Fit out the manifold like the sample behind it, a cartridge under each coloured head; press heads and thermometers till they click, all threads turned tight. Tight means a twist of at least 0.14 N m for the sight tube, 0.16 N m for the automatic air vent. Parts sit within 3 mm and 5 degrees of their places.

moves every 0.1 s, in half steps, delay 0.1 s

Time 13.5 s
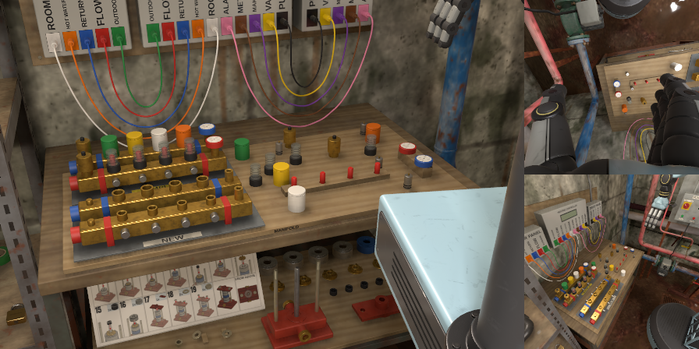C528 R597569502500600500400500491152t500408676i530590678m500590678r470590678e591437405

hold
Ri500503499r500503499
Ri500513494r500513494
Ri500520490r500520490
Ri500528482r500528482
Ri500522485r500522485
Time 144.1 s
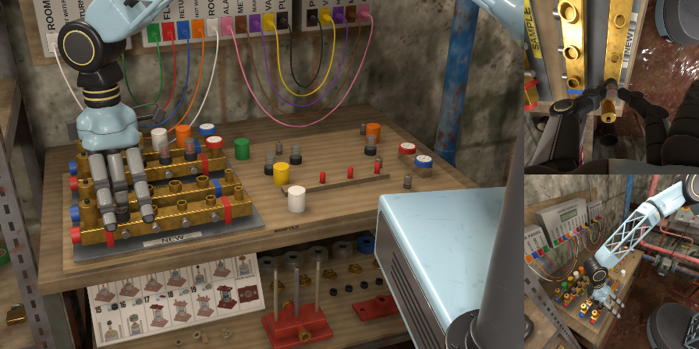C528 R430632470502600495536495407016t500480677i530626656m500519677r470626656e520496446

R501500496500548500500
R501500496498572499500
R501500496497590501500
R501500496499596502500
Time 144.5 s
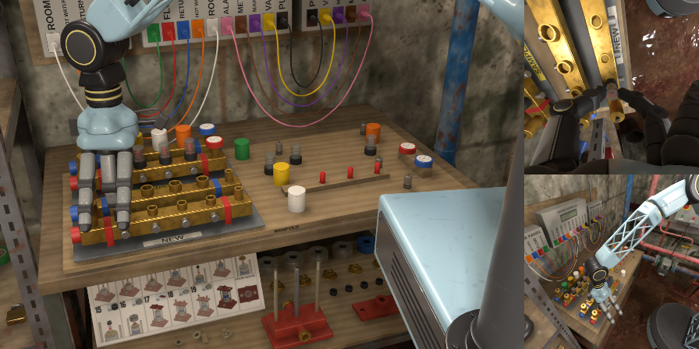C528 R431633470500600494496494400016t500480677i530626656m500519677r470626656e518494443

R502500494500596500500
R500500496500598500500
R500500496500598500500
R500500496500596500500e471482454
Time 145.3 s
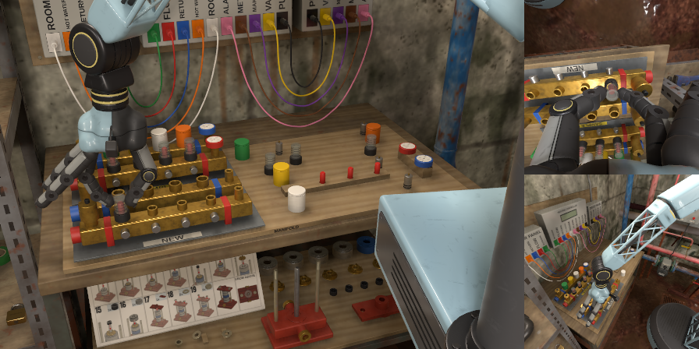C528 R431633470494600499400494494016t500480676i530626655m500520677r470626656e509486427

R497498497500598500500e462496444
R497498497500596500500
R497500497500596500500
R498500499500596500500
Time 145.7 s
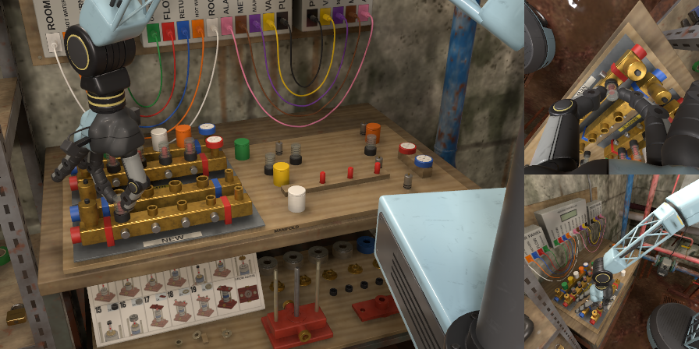C528 R431633470496600503422495562016t500480676i530626655m500520677r470626656e501485416

R498498499502596501500
R498498499502598501500
R498500499500596500500e460520448
R498500499500594500500
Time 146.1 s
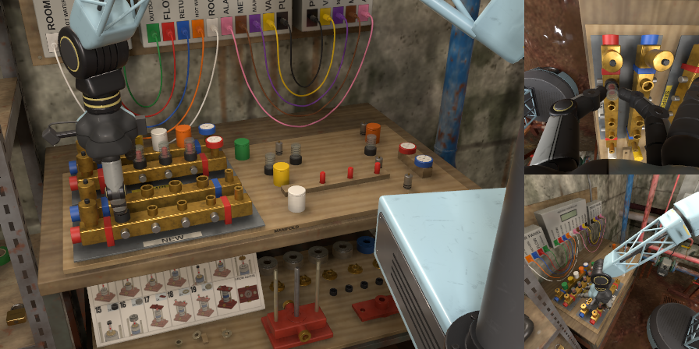C528 R430633470499600505485495599016t500480676i530626655m500520677r470626656e494487405

R498498499500592500500
R500500500500592500500
R501500503501592498500
R502498501501592498500
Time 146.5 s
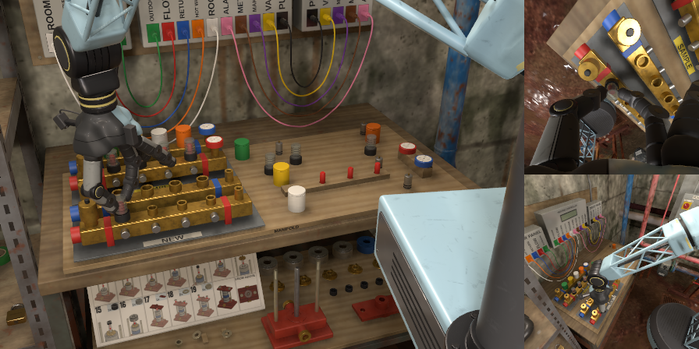C528 R430633470502600504553496585016t500481676i530626655m500520677r470626656e486492396

R502500501500592500500
R502500501500592500500
R502498501501584498500
R503500499501568498500e483522478
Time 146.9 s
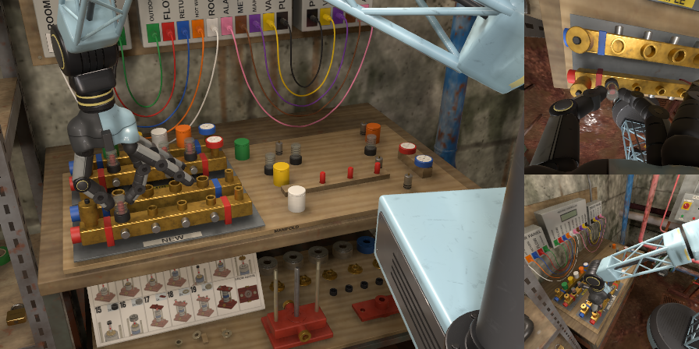C528 R430633470505600501595495531016t500481676i530626655m500520677r470626656e481498391

R503500499500546500500
R503498499500522500500
hold
hold
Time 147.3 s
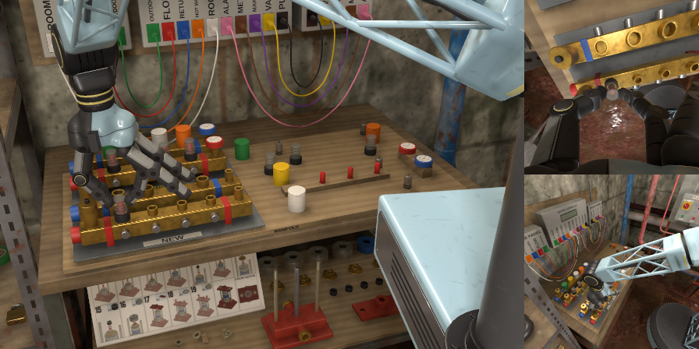C528 R430633471505600500600495502016t500481676i530626655m500520677r470626656e479502388

R503500499500508500500t500502499i500498501m500500501r500499501
R504500500500520500500t500510496i500496503m500488496r500495504
R504500500500532500500t500519492i500494506m500475489r500493506
R504500500500542500500t500525488i500493505m500466483r500493506
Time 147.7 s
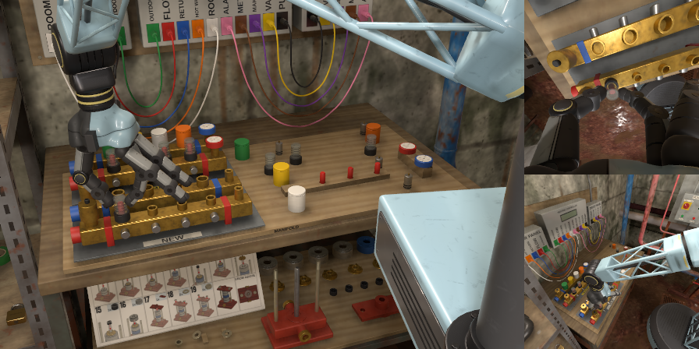C528 R430633471505600500599495491017t500480676i530620661m500520678r470623658e478502388

R504500500500550500500i500493505r500492506
R504498500500556500500i500492506m500468484r500492506
R504498500500556500500t500524489i500492505r500492506e490516487
R504498500498556499500i500492505r500492505
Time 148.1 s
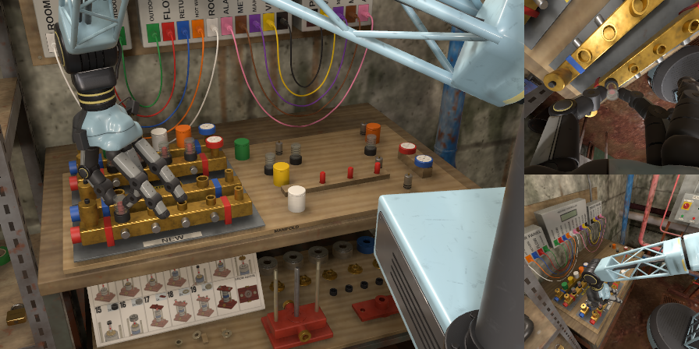C528 R430633471504600498589495454015t500481676i530612667m500519677r470614665e477504386

R505498498498552499500i500492505r500492505
R504498500500546500500i500492505r500492505
R508498501500528500500i500493504r500492505
Ri500496502r500492505
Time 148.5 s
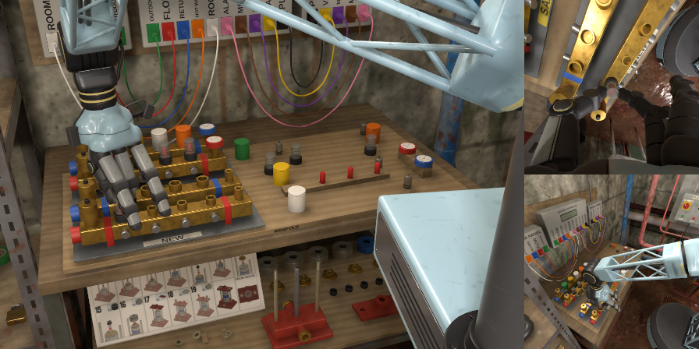C528 R430633470503600496567495426015t500481676i530602673m500519677r470605671e475507384

hold
Ri500498501r500496502
Rt500518492m500476489r500499500
Rt500506498i500499500m500491497r500501499
R508496501t500499500i500501500m500500501
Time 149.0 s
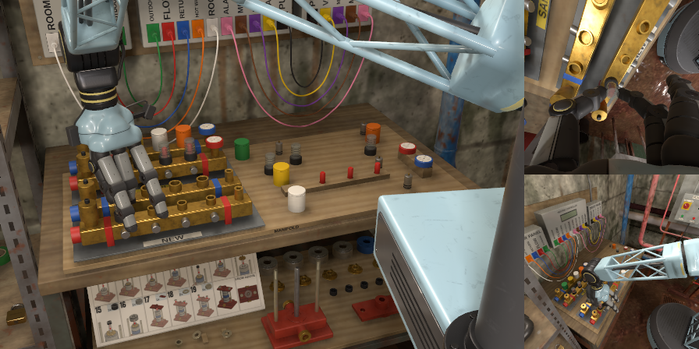C528 R430633470503600496566495425015t500480676i530599675m500519677r470597676e475507384

Rm500501500r500502499
hold
Rt500500499m500501499
R502496501t500498499m500503499
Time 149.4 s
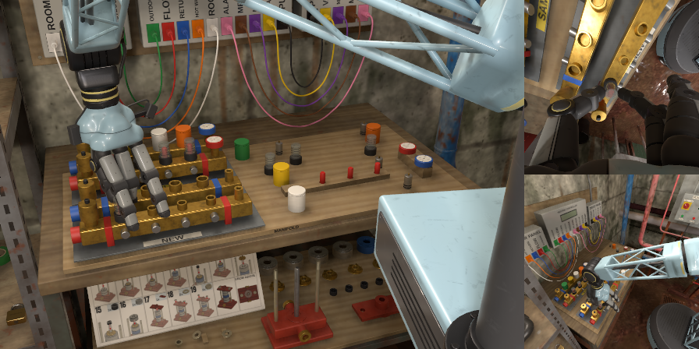C528 R431633471503600496566495425020t500477677i530600675m500521678r470599674e475507384

R502486501t500493499i500508495m500507500r500508495
R503476499t500490499i500516489m500509500r500516490
R506470500500496500500i500517489m500506501r500518488
R515472506500488500500t500496500i500516488r500516489
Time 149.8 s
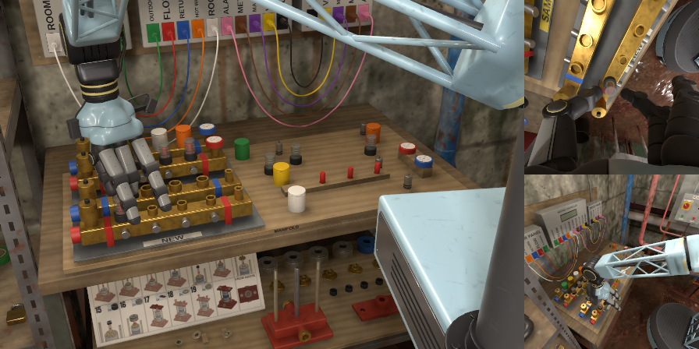C528 R431629471503600495566495425034t500471676i530610669m500528677r470610668e476505384

R538482519500470500500i500511491r500511492
R561492531500450500500i500507494
R577500539500436500500t500501500r500503497e537452547
R584500542500430500500i500502498e547446555
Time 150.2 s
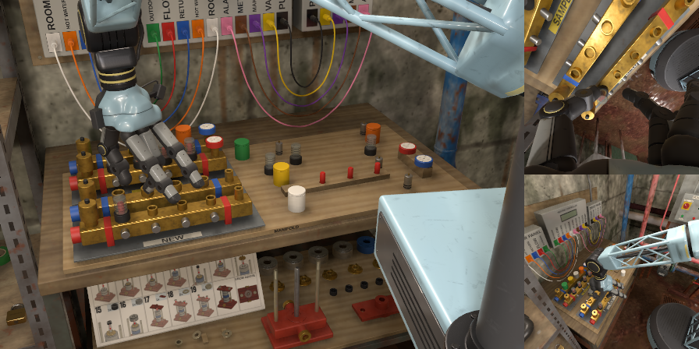C528 R441626475504600497585495447038t500468676i530623658m500529678r470623659e480499387

R588498544500430500500r500502498
R587498541501428498500r500504496
R587498541501428498500
R588500544500428500500
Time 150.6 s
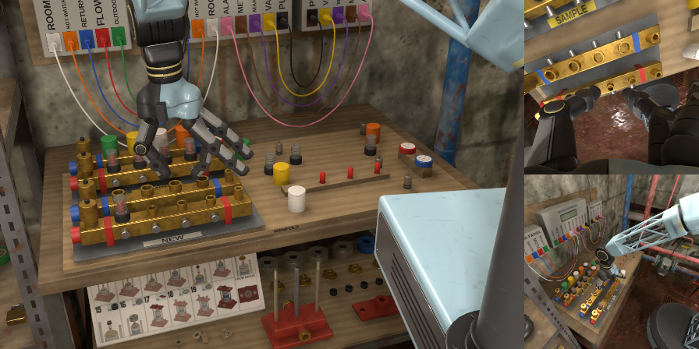C528 R459626485505600500600495499037t500469676i530624657m500529678r470622660e490488398

R589500546500426500500
R592498545500424500500
R593498543500424500500
R592498545500426500500
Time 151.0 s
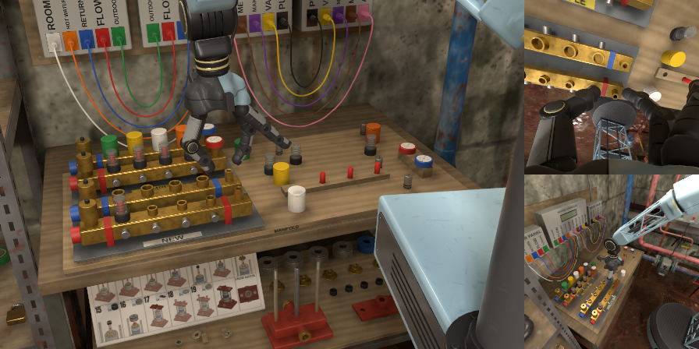C528 R479626495504600503584495554037t500469676i530624657m500529678r470622660e502480411

R590500544500426500500
R588500544500426500500
R588498544502428501500
R589502542500430500500
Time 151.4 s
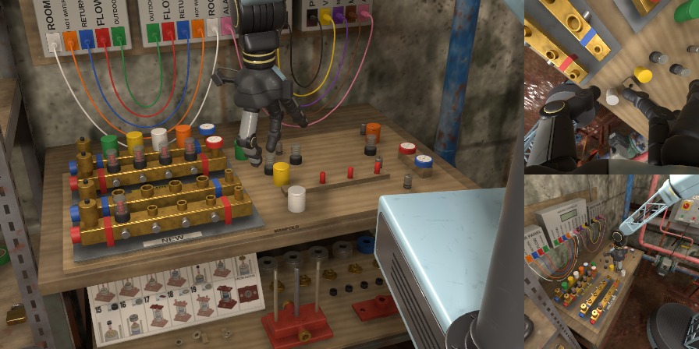C528 R498626505502600505542495591037t500469676i530624657m500529678r470622660e519473424

R585508540500430500500
R583516541500432500500r500503497
R579528540500436500500r500504496
R576548537500440500500
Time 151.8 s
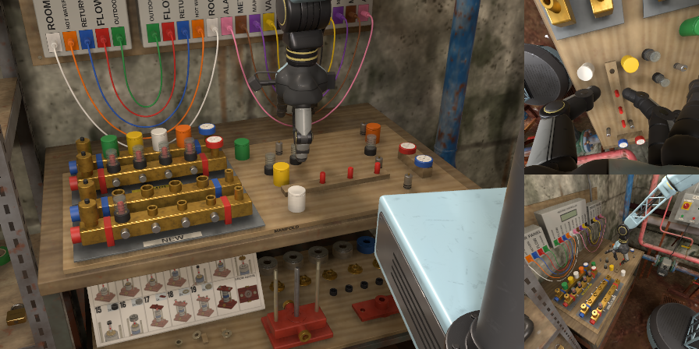C528 R515628513499600505496495600037t500469676i530624657m500529678r470622660e537471437

R562554529500450500500
R536540518500470500500
R515522506502488501500
hold
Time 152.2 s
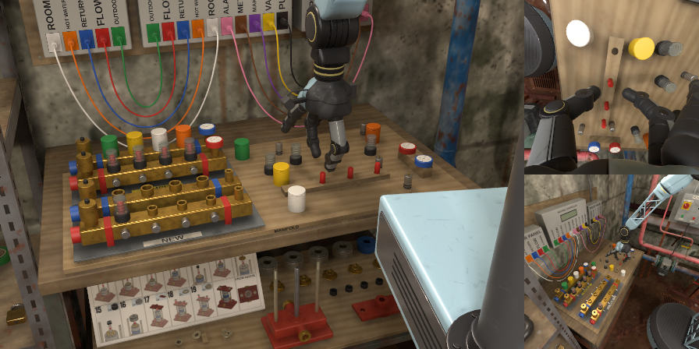C528 R527639519498600504460495592037t500469676i530624657m500529678r470622660e550477449

R503502499500500500500
R500500500
hold
hold
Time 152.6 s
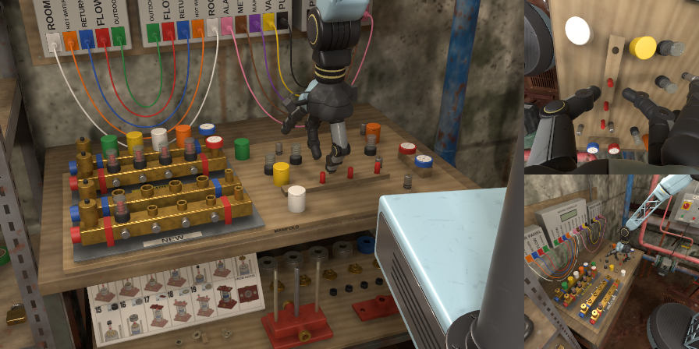C528 R528639519497600505460495591037t500469676i530624657m500529678r470622660e550477450

hold
R500506500t500503500m500497500r500503497
R500516500500502500500t500504500m500495500
R500526500t500504500m500495500
R500532500t500504500m500495500
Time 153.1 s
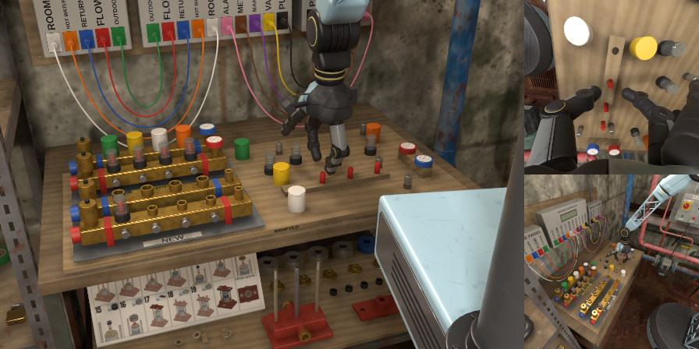C528 R528641519497600505460495592033t500471676i530624657m500527678r470621660e550478450

R500530500t500504500m500495500
R500528500t500504500m500495500
R500520500t500504500m500495500
R500510500t500504500m500495500
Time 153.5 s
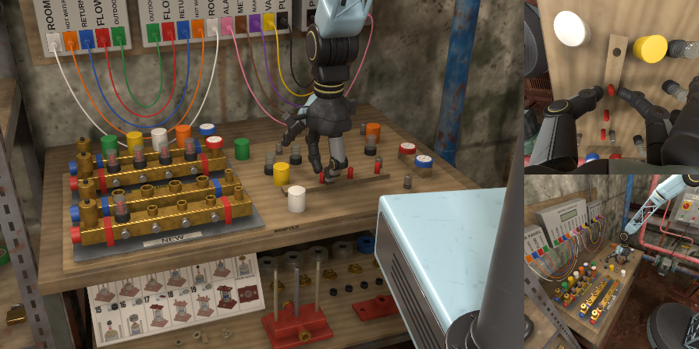C528 R528648519498600505460495592023t500475676i530624657m500521678r470621661e549483453

R501504498t500504500m500495500
Rt500504500m500495500
R500500500t500504500m500495500
Rt500504500m500495500
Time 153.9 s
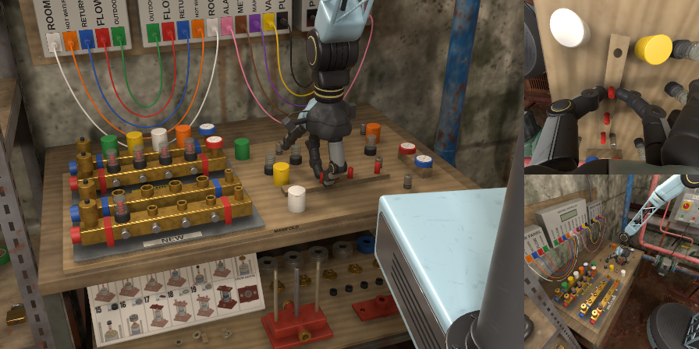C528 R528649519497600505460495592013t500479675i530624657m500515678r470621661e549484454

Rt500504501m500495500
Rt500502499i500499501m500495497r500503497
Rt500505498i500495504m500489495r500500499
Rt500508496i500493506m500485493r500496503
